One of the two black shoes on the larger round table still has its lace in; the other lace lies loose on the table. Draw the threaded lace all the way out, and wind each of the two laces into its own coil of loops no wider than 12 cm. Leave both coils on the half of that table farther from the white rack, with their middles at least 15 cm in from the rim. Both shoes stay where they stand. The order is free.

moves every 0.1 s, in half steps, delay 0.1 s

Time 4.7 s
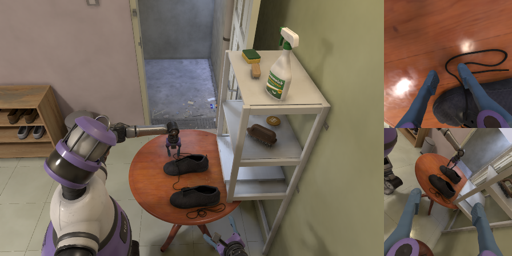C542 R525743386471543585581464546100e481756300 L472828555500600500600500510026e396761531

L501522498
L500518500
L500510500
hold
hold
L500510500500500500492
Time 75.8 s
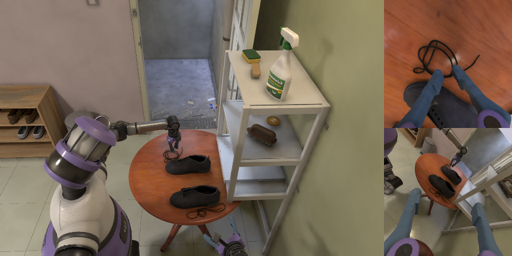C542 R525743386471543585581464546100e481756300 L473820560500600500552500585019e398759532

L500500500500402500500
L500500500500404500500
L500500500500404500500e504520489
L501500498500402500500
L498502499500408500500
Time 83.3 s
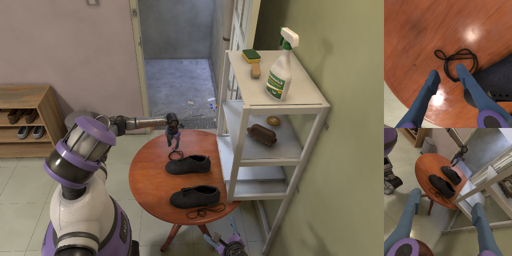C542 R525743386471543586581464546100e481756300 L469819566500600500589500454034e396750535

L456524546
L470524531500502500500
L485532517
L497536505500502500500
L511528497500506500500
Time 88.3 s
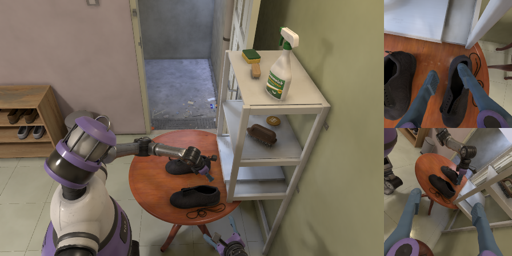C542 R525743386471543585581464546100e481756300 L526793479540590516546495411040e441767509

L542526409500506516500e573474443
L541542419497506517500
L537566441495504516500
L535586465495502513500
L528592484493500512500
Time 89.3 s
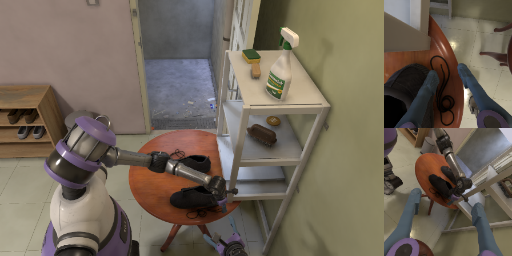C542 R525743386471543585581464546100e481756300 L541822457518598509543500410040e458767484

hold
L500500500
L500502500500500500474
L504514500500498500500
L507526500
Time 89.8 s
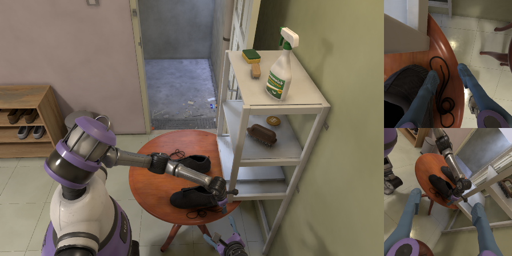C542 R525743386471543585581464546100e481756300 L541823457518598509543500410034e458767484

L508530498500498500500
L505528499
L503522499
L502518501
L500512500
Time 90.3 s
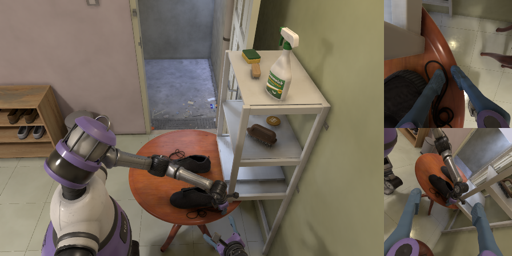C542 R525743386471543585581464546100e481756300 L543830457518598509544500410014e458768480

hold
hold
L500508500500500500493
L500510500500500500493
L500510500500500500493
L499510502500500500494
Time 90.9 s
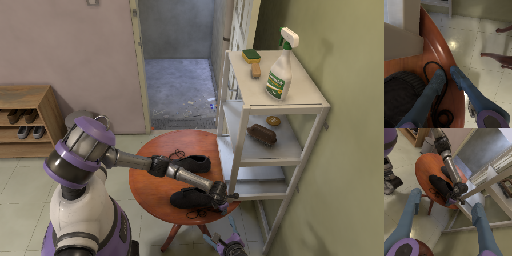C542 R525743386471543586581464546100e481756300 L543831457519598509544500410004e458768480

hold
hold
hold
hold
hold
hold
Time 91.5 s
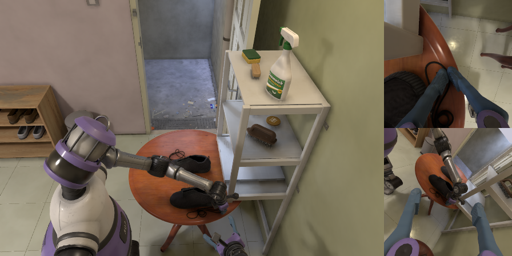C542 R525743386471543586581464546100e481756300 L543831457519598509544500410001e458768480

hold
L495492497502500497500
L490476494502502492500
L484448488505506487500
L476430486507510483500e477504542
L473424482508510482500e477504540
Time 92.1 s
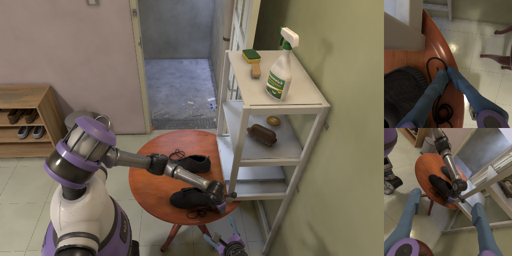C542 R525743386471543586581464546100e481756300 L540823455527596512541500409001e454769488

L475426483508508482500
L480442486505506487500
L487460490503504490500
L493482496502502497500
hold
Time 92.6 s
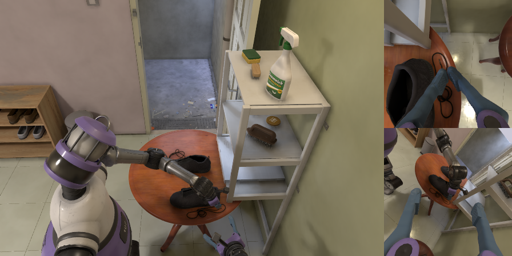C542 R525743386471543586581464546100e482756300 L534808451540590515535499406001e451768494

L500500500
hold
L502502501500500500513
L505508503498498503500
L509514505496492507500
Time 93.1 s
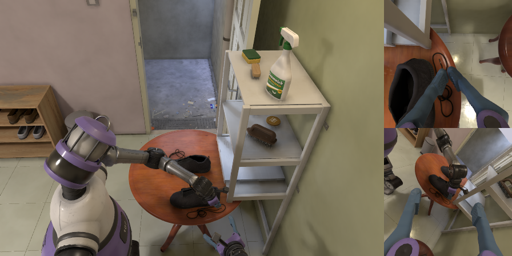C542 R525743386471543585581464546100e482756300 L535808451539591515535500406007e452768494

L514524508494484510500
L518534513491480516500
L523542516489476519500
L528544516487472518500
L526544515487472518500
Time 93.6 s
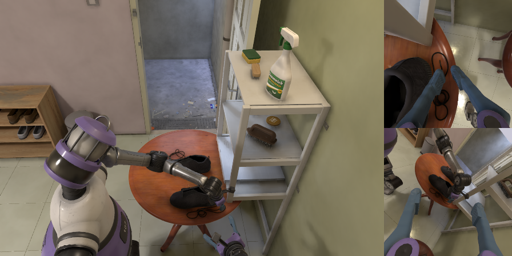C542 R525743386471543585581464546100e481756300 L539817455524596513552499414014e456767488

L523540516489476519500
L514530511491480516500
L509520505494486510500
L504520505497492505500
L505524503
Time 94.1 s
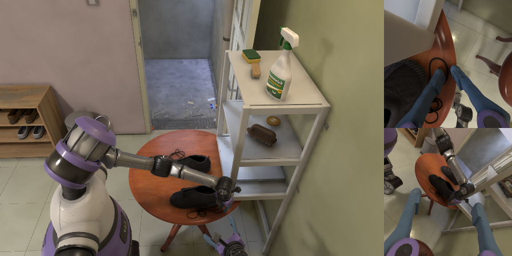C542 R525743386471543585581464546100e481756300 L544825457507599507567500426014e463763476

L503526502
L502522501
L498514503
L494506506
L492500509
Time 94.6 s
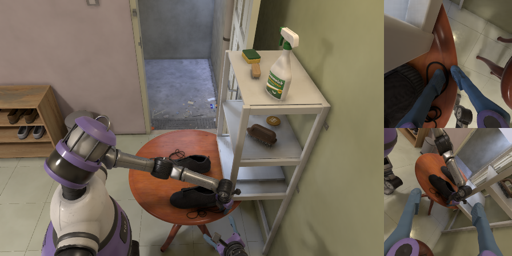C542 R525743386471543585581464546100e482756300 L544831458507599507568500426014e463763473

L492502509
L494504506
L494506506
hold
hold
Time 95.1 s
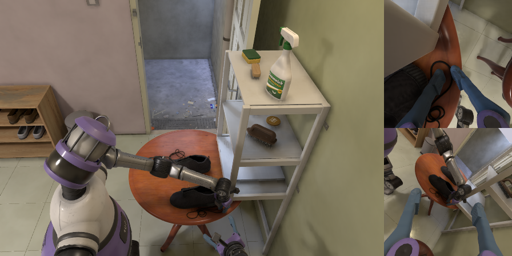C542 R525743386471543586581464546100e481756300 L543831460508599507567500426014e462764476

hold
L499510502500500500486
hold
L498512503
hold
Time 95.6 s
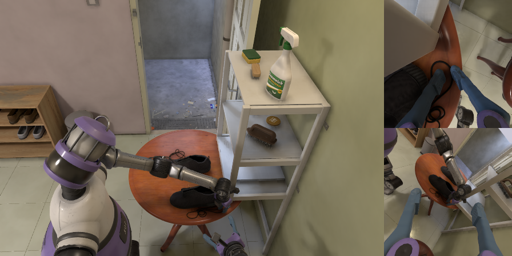C542 R525743386471543586581464546100e481756300 L543831460508599507567500426000e462765476

L500506500
hold
hold
hold
hold
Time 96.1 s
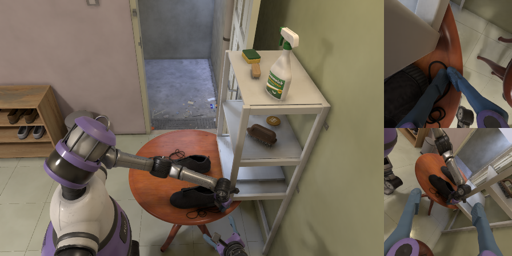C542 R525743386471543586581464546100e481757300 L543831460508599507567500426000e462765476

hold
hold
hold
hold
L498494499e497506498
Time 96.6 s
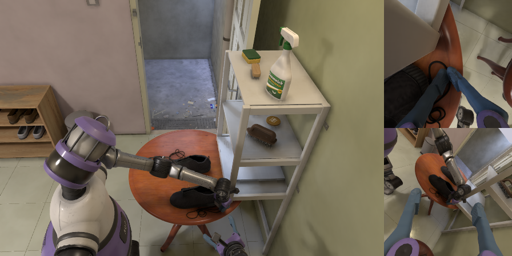C542 R525743386471543586581464546100e481756300 L543831460508599507567500426000e462765476

L497482498
L496466495
L493456496
L490458494502504497500
L488464493506510494500
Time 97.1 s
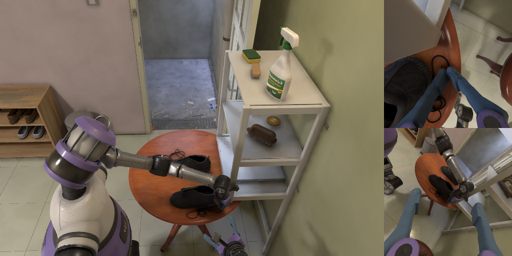C542 R525743386471543586581464546100e481756300 L541823459509599507567500426000e461765479

L484464488509514489500
L479460485511518486500
L479460485511518486500
L480464486510516487500
L484474488508512491500
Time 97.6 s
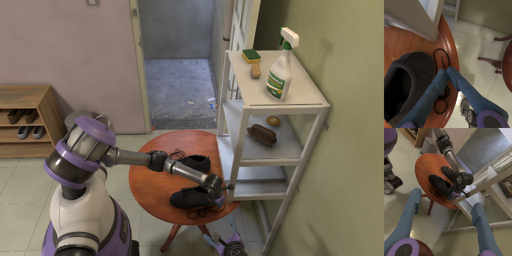C542 R525743386471543586581464546100e481756300 L536813456522596514555499417000e456767488

L490484494506508494500
L497492498
L498500499500502500500
Le498506496
L500500500
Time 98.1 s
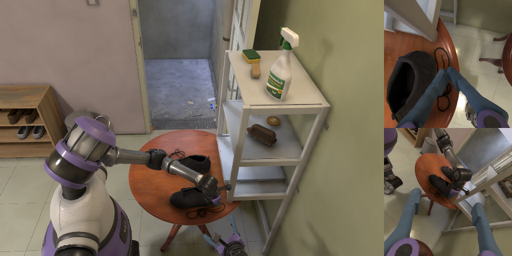C542 R525743386471543585581464546100e481756300 L534810454527595516551500414000e454768491

hold
hold
hold
L510514503499498502514
L519528507497498505500
L526544511495496509500
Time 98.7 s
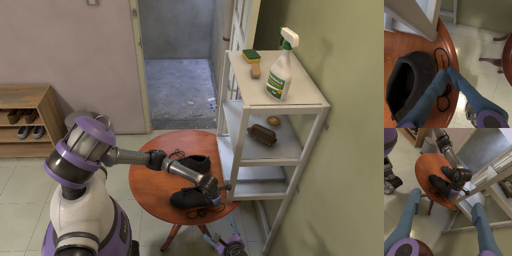C542 R525743386471543585581464546100e481756300 L535811455526595516551500414000e454768490

L534556513493494508500
L532556512495494509500
L526546511496496507500
L518534506
L507528504
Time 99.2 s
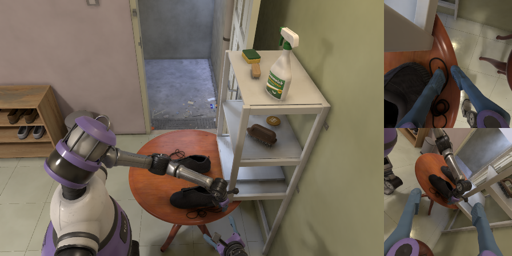C542 R525743386471543585581464546100e481756300 L543825458517598512555500417014e460766480

L503526502500500500500
L501524498
L503514490
L503506483
L505502480
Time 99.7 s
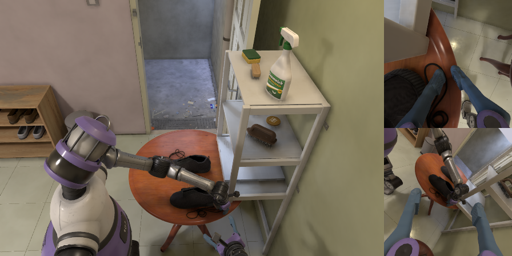C542 R525743386471543585581464546100e481756300 L544830457517598512555500416014e460766477

L506502478
L504504477
L504504477500502500500
L507504476498506499500
L507506476498510499500
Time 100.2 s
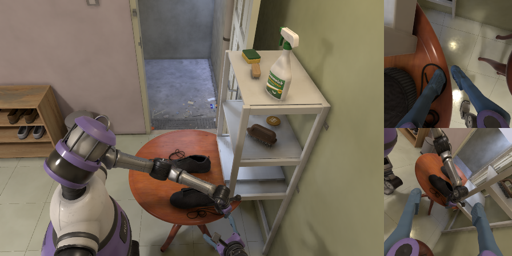C542 R525743386471543585581464546100e481756300 L546831452517598512555501416014e462765473

L505508480500512500500
L504512477497510501500
L505516480
L504522481
L504522481497502498500e495514485
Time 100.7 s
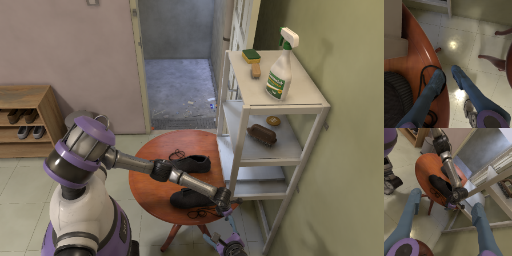C542 R525743386472543585581464546100e481756300 L546831449517598512548502413016e463764470

Le494512490
hold
hold
L504512489
L505502491
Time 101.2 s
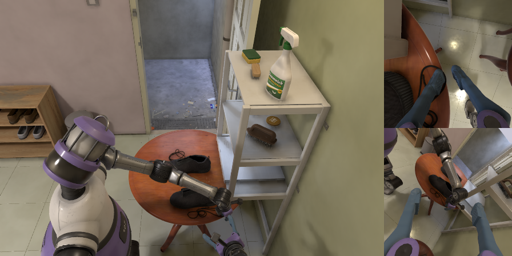C542 R525743386472543585581463546100e481756300 L546831449517598513548503412016e463765469

L508500486
L507500488
L506498485
L507500483
L508502486
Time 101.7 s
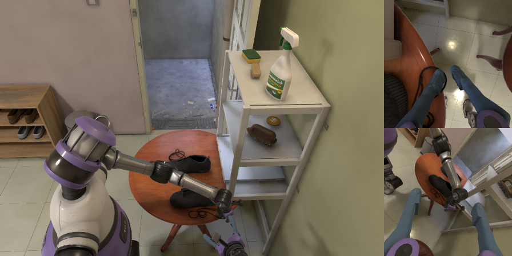C542 R525743386471543585581464546100e482756300 L548831445518598510548500412014e464764467

L505504491
L502506497
L501510503
L500510504
L497510505
